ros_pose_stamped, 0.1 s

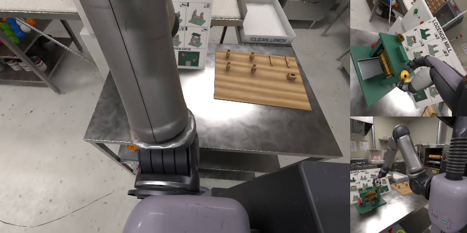R 163 -551 163, 0 0 -100, 44 -90 0, 37, tips 13 15 104, 20 64 105, 5 64 105, -8 34 55. Base. Head -86 60. Camera 54 -69 572, 4 -50 -87, -100 -7 0
pose: {position: {x: 0.1626, y: -0.5511, z: 0.1632}, orientation: {x: -0.974, y: -0.228, z: -0.001, w: 0.001}}
gripper: {position: 0.0366}
thumb: {thumb_x: 0.0128, thumb_y: 0.0147, thumb_z: 0.1044}
index: {index_x: 0.0199, index_y: 0.0636, index_z: 0.1049}
middle: {middle_x: 0.0049, middle_y: 0.0643, middle_z: 0.1048}
ring: {ring_x: -0.0085, ring_y: 0.0335, ring_z: 0.0554}
base: {forward: 0.0000, left: 0.0000, turn_left: 0.000}
head: {pan: -1.498, tilt: 1.048}

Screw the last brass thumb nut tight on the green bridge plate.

pose: {position: {x: 0.1630, y: -0.5510, z: 0.1632}, orientation: {x: -0.960, y: -0.279, z: -0.001, w: 0.002}}
gripper: {position: 0.0281}
thumb: {thumb_x: 0.0128, thumb_y: 0.0197, thumb_z: 0.1044}
index: {index_x: 0.0199, index_y: 0.0596, index_z: 0.1049}
middle: {middle_x: 0.0049, middle_y: 0.0603, middle_z: 0.1048}
ring: {ring_x: -0.0085, ring_y: 0.0335, ring_z: 0.0555}
base: {forward: 0.0001, left: 0.0000, turn_left: 0.000}
